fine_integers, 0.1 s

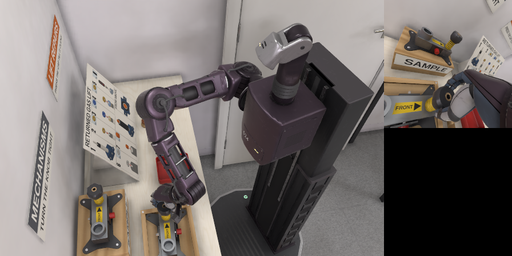R 419 -7 136, 0 0 -100, 59 -80 0, 44, tips 13 9 105, 20 66 105, 5 66 105, -8 36 47, -18 35 43. Base. Camera 541 494 1190, -25 -57 -78, -91 41 -1
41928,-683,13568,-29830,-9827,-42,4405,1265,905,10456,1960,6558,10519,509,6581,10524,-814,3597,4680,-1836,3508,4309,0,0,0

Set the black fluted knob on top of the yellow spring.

41877,-764,13438,-31015,-5131,30,3064,1267,1299,10405,1911,6407,10469,509,6429,10474,-824,3523,4734,-1789,3432,4376,-3,0,1
